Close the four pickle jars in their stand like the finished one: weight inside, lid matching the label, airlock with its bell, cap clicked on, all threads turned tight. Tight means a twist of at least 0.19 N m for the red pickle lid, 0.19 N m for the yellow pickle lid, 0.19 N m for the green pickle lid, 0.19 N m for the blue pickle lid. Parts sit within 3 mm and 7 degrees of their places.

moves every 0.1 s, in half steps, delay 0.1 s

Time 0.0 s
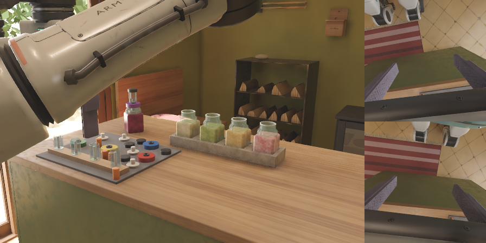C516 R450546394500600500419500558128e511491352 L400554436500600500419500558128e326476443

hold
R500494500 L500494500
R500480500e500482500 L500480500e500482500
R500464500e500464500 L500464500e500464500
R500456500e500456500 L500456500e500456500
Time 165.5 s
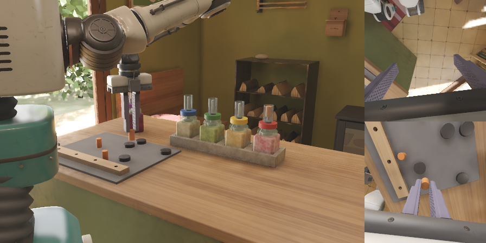C516 R461583520499600501587500550019e518488478 L333543458500600500406500465128e285465401

R597454520499522497500e549590447
R592456521499522497500e532626465
R594458521499522497500e511626483
R601460520499524496500e500582487
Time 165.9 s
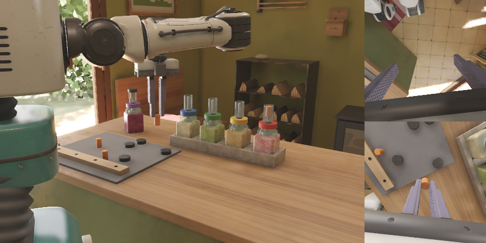C516 R481573524498600501594501534019e529512466 L333543458500600500406500465128e285465401

R606462517498524495500e502530488
R605460521499524496500
R604460525499524497500
R604460525499524497500
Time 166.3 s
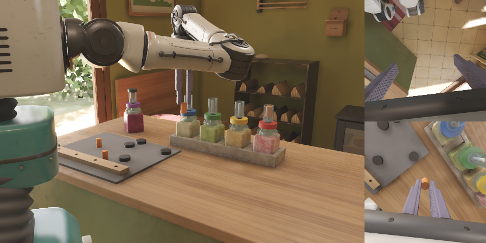C516 R502564529499600500598501517019e530524464 L333543458500600500406500465128e285465400

R606462524501524496500
R604464523501524496500
R606468526499522496500
R605472527501522496500
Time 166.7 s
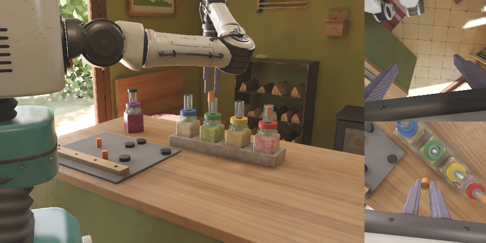C516 R525556534498600500600502500019e530518465 L333543458500600500406500465128e285465400

R590482522501520496500
R572492518501516496500
R545498512501510496500
R517500506
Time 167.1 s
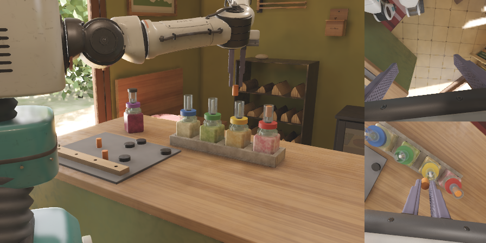C516 R544552538499600500599501485019e528504467 L333543458500600500406500465128e285465400

hold
hold
R502514501
R502528501
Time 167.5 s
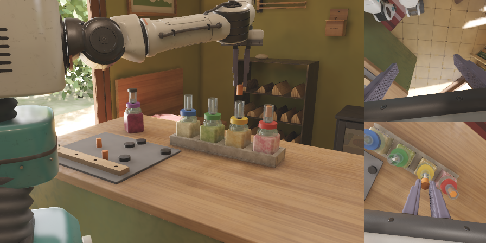C516 R546552539500600500599500484019e528503468 L333543458500600500406500465128e285465400

R502534501
R502532501
R500532500
R500530500
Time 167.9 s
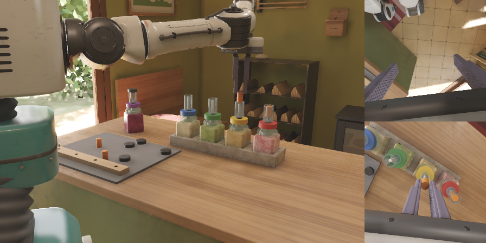C516 R546559539500600500599500484019e529506467 L333543458500600500406500465128e285465400

R500524500
R500516500
R500508500
hold
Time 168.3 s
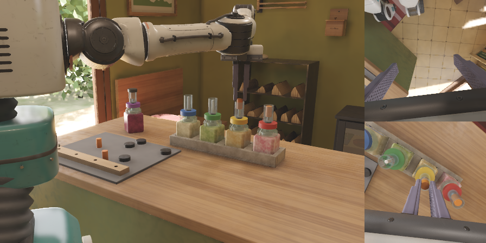C516 R546564539500600500599500484019e529510466 L333543458500600500406500465128e285465400

hold
R500500500500500500521
hold
hold
hold
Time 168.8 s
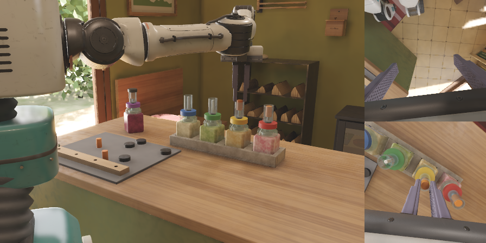C516 R546565539500600500599500484031e529510466 L333543458500600500406500465128e285465400

hold
hold
R492490499
R478474496
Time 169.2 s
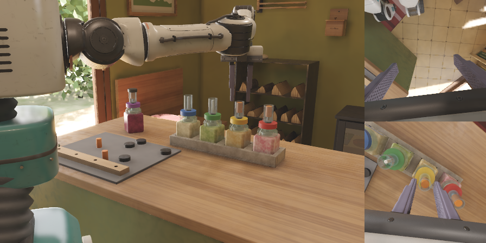C516 R545564539500600500599500484040e529510466 L333543458500600500406500465128e285465400

R452472491
R423484485
R402502482
R396516481
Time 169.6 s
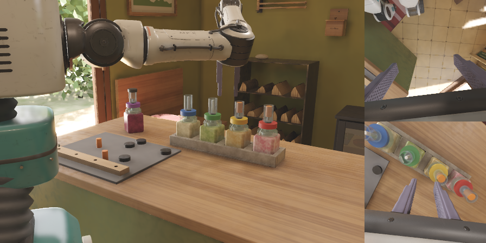C516 R533560537501600501599499484040e530515465 L333543458500600500406500465128e285465400

R397526480
R397532480e499516496
R397536480e501500498
R398540482
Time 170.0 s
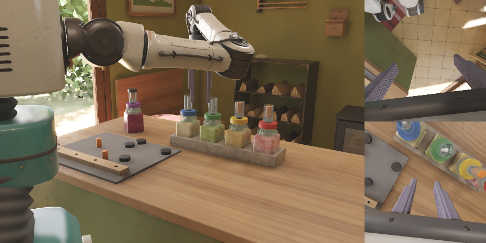C516 R510566533501600501599499484040e529523464 L333542458500600500406500465128e285465401

R398540482499498504500
R398540482
R400542483
R402544484499500502500
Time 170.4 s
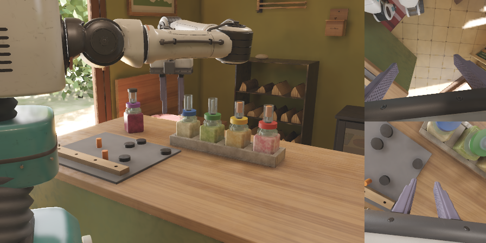C516 R488574529501600500599499485040e529514466 L333543458500600500406500465128e285465401

R400546483
R398548482
R398548482
R400546483e431468567
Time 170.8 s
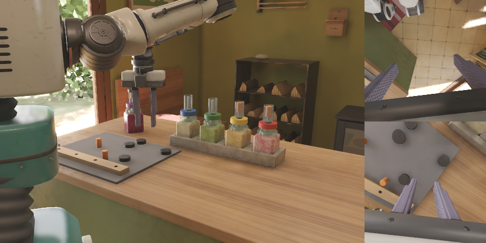C516 R467584525502600500599498485040e520490477 L333543458500600500406500465128e285465401

R399544485e425478566
R397544484501498503500e417484566
R406538483
R423528485
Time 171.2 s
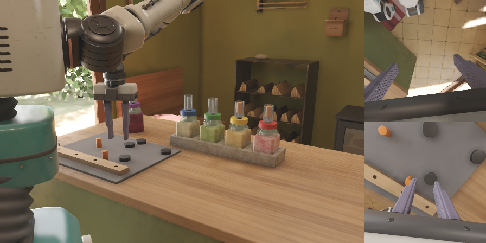C516 R445593521502600500599498486040e502484492 L333543458500600500406500465128e285464401

R448518490499500504500
R478508496
hold
R500500500
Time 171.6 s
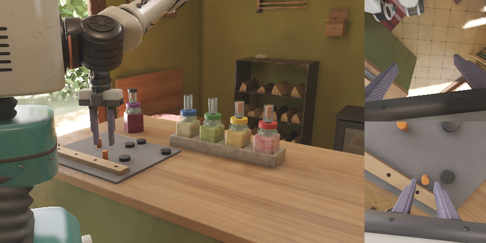C516 R436596520500600500599500486040e492483498 L333543458500600500406500465128e285465401

hold
R500504500
R499508502
R501516503
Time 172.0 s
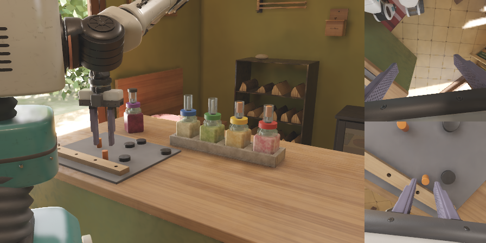C516 R436597520500600500599500486040e492484498 L333543458500600500406500465128e285465401

R502526501
R500530500
R500520500
R500510500
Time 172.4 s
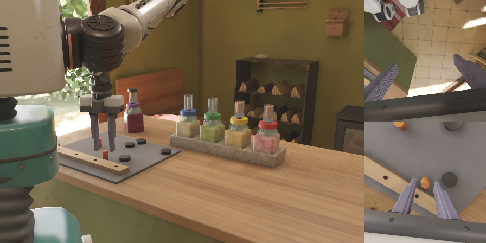C516 R436602520500600500599500486040e490486500 L333543458500600500406500465128e285465401

hold
hold
R500500500500500500471
hold
hold
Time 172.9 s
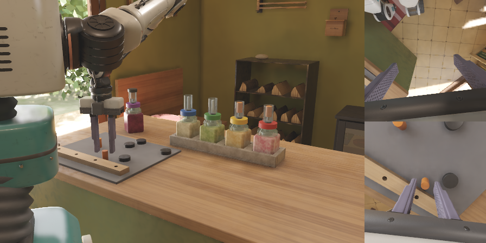C516 R437603520500600500599500486040e490486500 L333543458500600500406500465128e285465401

hold
hold
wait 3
R511480504
R528460510
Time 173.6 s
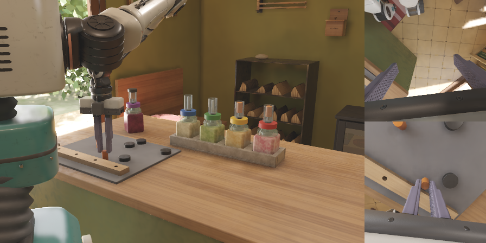C516 R437603520500600500599500486018e490486500 L333543458500600500406500465128e285465401

R551448518
R571442526
R584440533e577506445
R586440531e571514445
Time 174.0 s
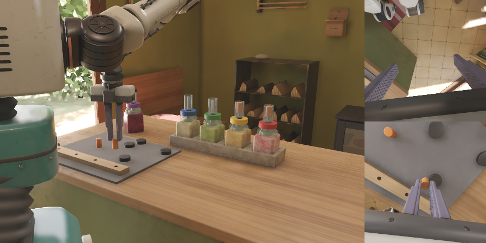C516 R447592524499600500599501486018e502484492 L333543458500600500406500465128e285465401

R586442531
R588444532
R590444533
R592444533
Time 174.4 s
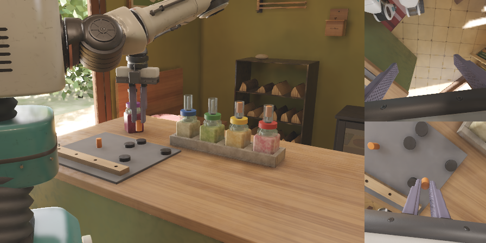C516 R466579531499600500599501486018e516488480 L333543458500600500406500465128e285465400

R592446533
R591448535e520520480
R593448536e514514486
R594450534
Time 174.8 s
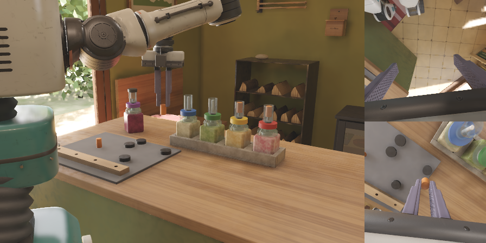C516 R485567538499600500599501486018e523493473 L333542458500600500406500465128e285465400

R594452534
R595454537
R597458537
R593466536
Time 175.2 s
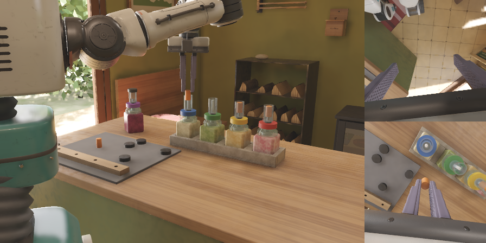C516 R506557545499600499599501486018e523492472 L333543458500600500406500465128e285464401

R580482531
R561496524
R535502515
hold
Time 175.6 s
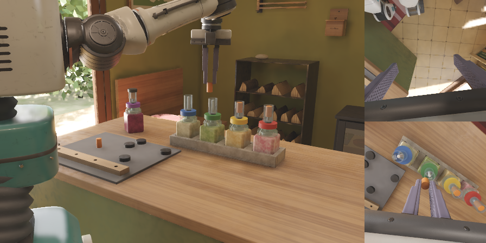C516 R523552551499600499599501486018e519488477 L333543458500600500406500465128e285464401

hold
hold
R500514500
R502528501
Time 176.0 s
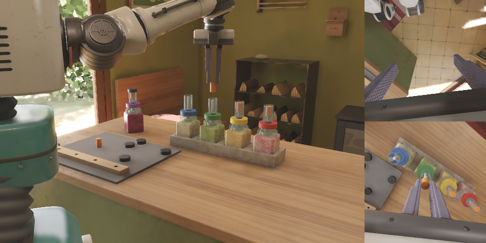C516 R525553552500600500599500486018e519488477 L333543458500600500406500465128e285464401

R502534501
R500534500
R500530500
R500528500
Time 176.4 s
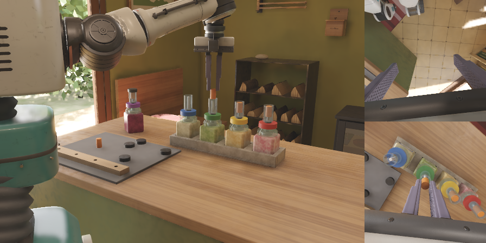C516 R525560552500600500599500486018e520491477 L333543458500600500406500465128e285464401

R500524500
R500518500
R500508500
R500502500
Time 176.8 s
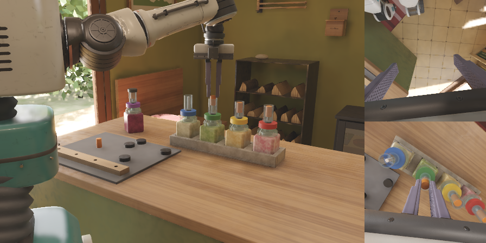C516 R525564552500600500599500486018e520492477 L333543458500600500406500465128e285464401

hold
hold
R500500500500500500521
hold
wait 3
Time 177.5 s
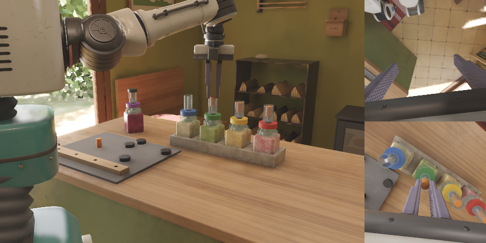C516 R525565552500600500599500486026e520492477 L333543458500600500406500465128e285464401

hold
R494490498
R485476495e505500491
R468464488
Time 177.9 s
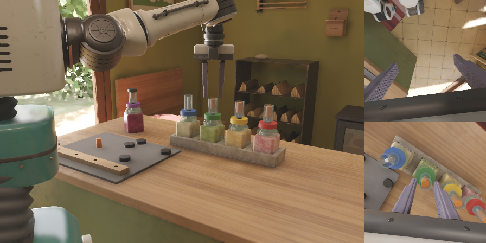C516 R524564552500600500599500486039e520492477 L333543458500600500406500465128e285464401

R445458480
R427458473
R419460471500500500500
R423466472
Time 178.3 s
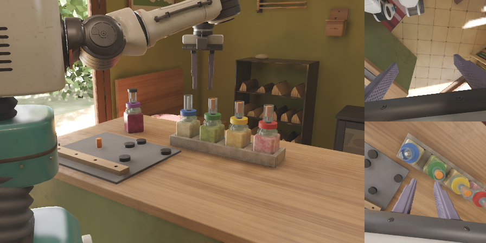C516 R511554547500600500599500486039e522490472 L333543458500600500406500465128e285464401

R429474474
R447484481
R477494492
hold
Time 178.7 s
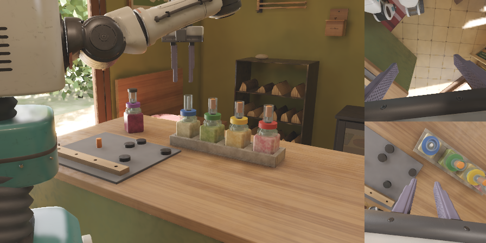C516 R498549543501600500599499486039e522488471 L332543458500600500406500465128e285464401

R500500500
hold
R500500500
hold
R503504499501502503500
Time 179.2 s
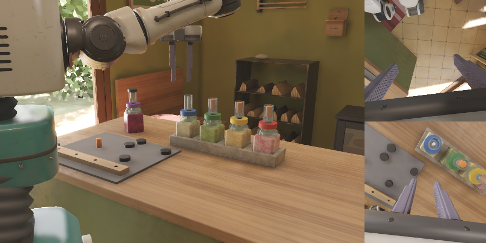C516 R498549542500600500599500486039e522487471 L333543458500600500406500465128e285464401

R503506499502506507500
R503506497501508509500
R503508497501508509500e510514489
R501510498502510511500e512514485
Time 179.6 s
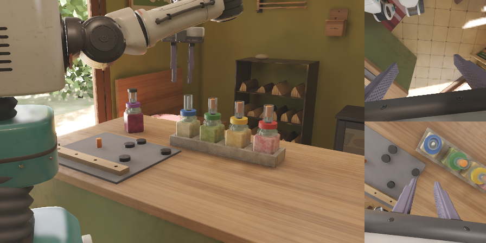C516 R498550542496600501598504482039e524490470 L333543458500600500406500465128e285464401

R496512499503512516500e514520484
R494514500502512518500e516530485
R489518500502512518500e516536486
R482520502503512520500e515540488
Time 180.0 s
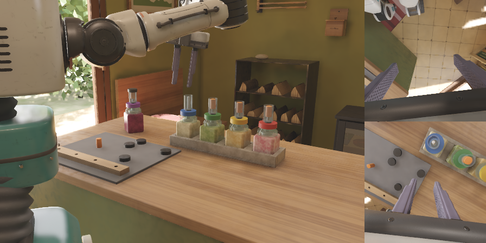C516 R498553542485599504595516474039e527495467 L333542458500600500406500465128e285464401

R473520505502512524500e512542491
R464520506501510526500e508542495
R454520509501510528500
R442516513501508528500
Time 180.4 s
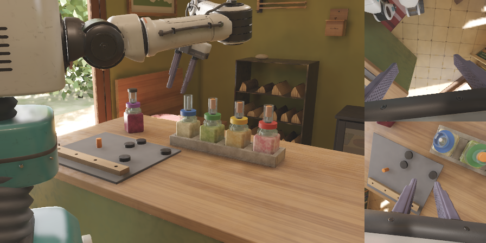C516 R492557543468595507588532466039e529504465 L333543458500600500406500465128e285465401

R433514514501506528500
R422510516498504529500e491554518 Le498500499
R413506517496502528500e485552529
R398504516495498526500e476552536
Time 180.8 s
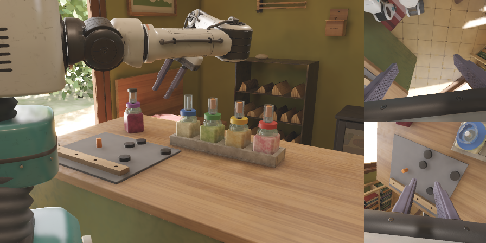C516 R478561545450586509578550462039e529515467 L333543458500600500406500465128e285465401

R399504510493496521500e473542539
R402504505490494516500e468534542
R402504501490494511500e463526548
R403504497488492504500e458518551
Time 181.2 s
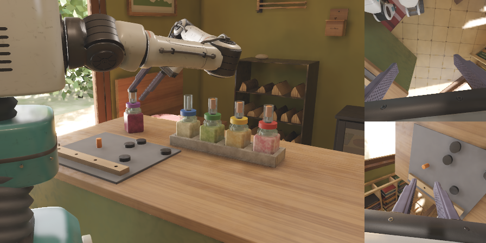C516 R456561548436577503570560461039e523525476 L333543458500600500406500465128e285465401

R407502492488490498500e456508552
R412498490489488494500e450496556
R419496490491488488500e449488552
R429494489495488483500e447478551
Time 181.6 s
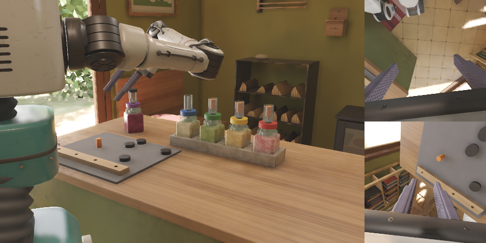C516 R435562547437577491573556461039e513526488 L333543458500600500406500465128e285465401

R441494492499488480500e447476547
R455494494503488475500e449468541
R468492499504490472500e451462535
R480490503507492469500e450460533
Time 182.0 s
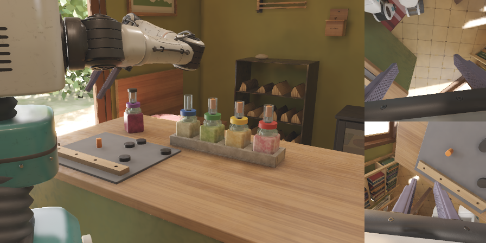C516 R422561545451586484585542468039e501521499 L333543458500600500406500465128e285464401

R491490507510494467500e457460525
R502486511512496468500e461458520 Le500500500
R510484514513496471500e467458514
R511482517512498472500e465462513
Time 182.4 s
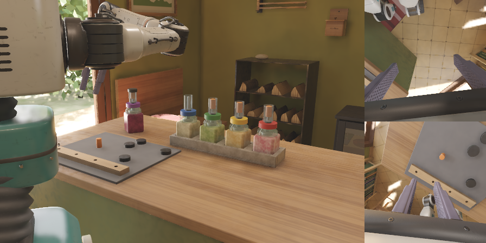C516 R420558547477597489595520475039e489509506 L333543458500600500406500465128e285465401

R513480517511500474500e469466510
R514480516510500478500e474470508
R513482511509500482500e479476505
R510486508507502488500e489480500
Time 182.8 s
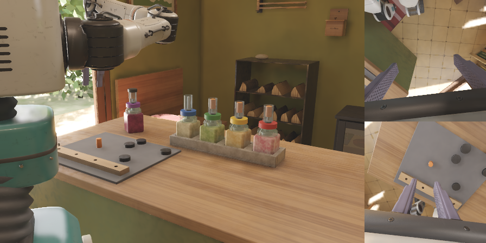C516 R422554550493600496597506476039e484504507 L332542458500600500406500465128e285464401

R506492506505502493500e496488499
R503496503503500497500e495496502
hold
hold
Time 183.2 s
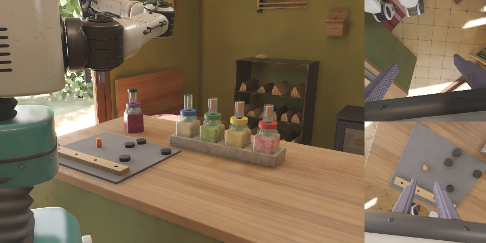C516 R424552551500600500597500475039e482501507 L333542458500600500406500465128e285465401

R498504499
R500522500
R500546500
R500572500
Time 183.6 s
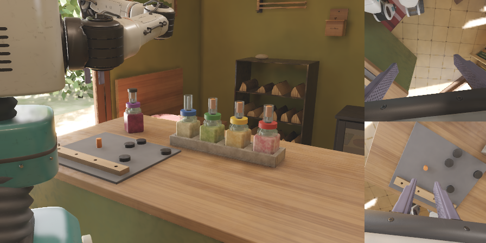C516 R424554551500600500597500475039e483502507 L333543458500600500406500465128e285465401

R500588500
R500598500
R500600500
R500600500
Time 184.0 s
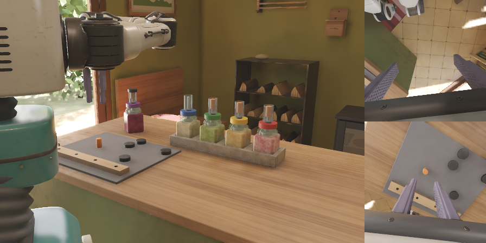C516 R424572551500600500597500475039e485510507 L333543458500600500406500465128e285465401

R500594500
R500580500
R500560500500500500500
R500532500
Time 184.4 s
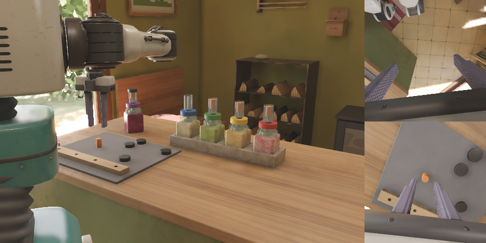C516 R424592551500600500597500476039e484519507 L333543458500600500406500465128e285465401

hold
hold
hold
hold
hold
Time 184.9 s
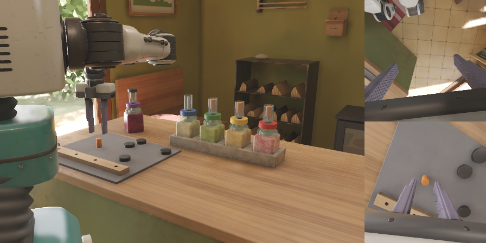C516 R424597551500600500597500475039e484520507 L333543458500600500406500465128e285465401

R500504500
R500510500
R500522500
R498530499
R501526498
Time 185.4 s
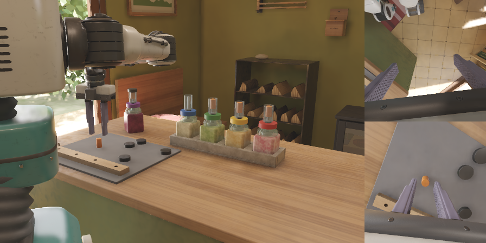C516 R424599551500600500597500475039e484521507 L333543458500600500406500465128e285465401

R501516498
R500506500
hold
R500500500500500500472
